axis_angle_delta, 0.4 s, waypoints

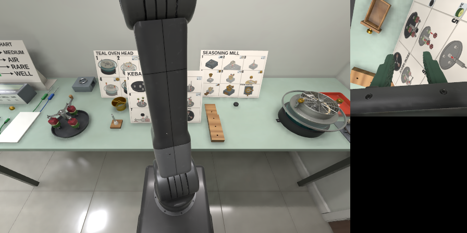R 474 38 1099, 0 1 -100, 88 47 0, 44. Base. Head 0 50. Camera -92 0 1577, 64 0 -77, 0 -100 0

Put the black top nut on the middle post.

position: 3.0 -14.8 0.0; rotation: -0.98 -0.21 0.03 0.5
base: 0.0 0.0 0.0
